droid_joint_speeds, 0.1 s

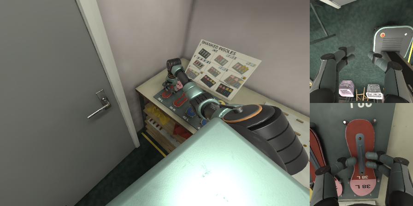R joints 32 32 61 27 -96 -24, 544 -499 864, 0 0 -100, 99 17 0, 17, tips 0 -18 129, 12 16 131, -12 16 131. L joints -38 9 128 0 -92 89, 207 290 774, -3 13 -99, -11 -99 -12, 30, tips 0 24 145, 12 -23 147, -12 -23 147. Torso joints 758. Base. Head -36 52. Camera 113 -45 1512, 50 -36 -79, -59 -81 0

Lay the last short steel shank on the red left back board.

[0.00, 0.01, 0.03, 0.01, -0.03, 0.01, 0.85, 0.000, 0.000, 0.000, 0.000, 0.000, 0.000, 0.000, 0.000, 0.000, 0.00, 0.00, 0.00, 0.00, 0.00, 0.00, 0.76, 0.000, 0.000, 0.000, 0.000, 0.000, 0.000, 0.000, 0.000, 0.000, 0.000, 0.000, 0.000, 0.00, 0.00, 0.00]
